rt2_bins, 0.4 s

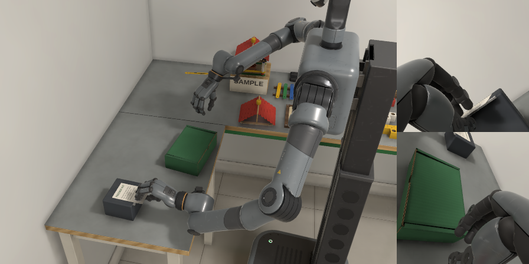R 497 -165 139, 2 -4 -100, 56 83 -2, 22, tips 17 28 124, 25 66 125, 6 67 125, -14 67 121. L 581 321 82, 82 1 -57, -57 0 -82, 9, tips 17 -32 123, 24 -58 125, 6 -57 125, -13 -56 121. Base. Camera 81 1265 1152, 24 -76 -61, -96 -30 -1

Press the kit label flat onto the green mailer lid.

0 128 128 128 128 128 128 196 128 128 128 128 128 128 128 128 128 128 128 128 128 128 128 128 128 128 253 128 124 129 128 131 128 128 130 128 128 130 128 128 128 128
